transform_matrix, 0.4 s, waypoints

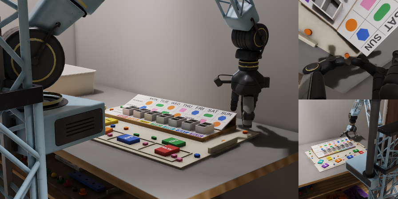R 688 -235 840, 7 3 -100, 86 50 7, 15, tips 0 -21 158, 30 125 157, 0 18 160, -30 125 157. Camera -504 -773 1199, 77 60 -22, 61 -79 0
matrix: -0.505 0.860 0.070 0.688 0.863 0.505 0.027 -0.235 -0.012 0.074 -0.997 0.840; gripper: 0.015; thumb: 0.000 -0.021 0.158; index: 0.030 0.125 0.157; middle: 0.000 0.018 0.160; ring: -0.030 0.125 0.157

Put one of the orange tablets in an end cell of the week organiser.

matrix: -0.506 0.860 0.064 0.686 0.863 0.504 0.036 -0.236 -0.002 0.074 -0.997 0.817; index: 0.030 0.125 0.156; ring: -0.030 0.125 0.156
